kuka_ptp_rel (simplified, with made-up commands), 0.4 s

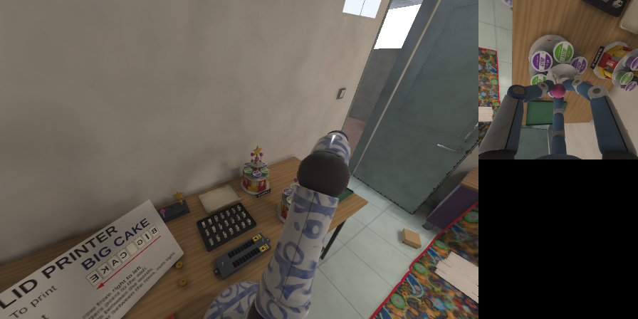R joints 60 29 -5 77 14 71 -53, 345 -451 263, 20 3 -98, 95 -25 18, 18, tips 0 -16 146, 15 9 146, -14 9 146. Torso joints 525. Base. Camera 17 106 769, 73 -42 -55, -50 -87 0

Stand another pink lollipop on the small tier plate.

PTP_REL {A1 0.01, A2 0.18, A3 0.02, A4 0.48, A5 0.06, A6 -0.64, A7 -0.16}
GRIP(3.2)
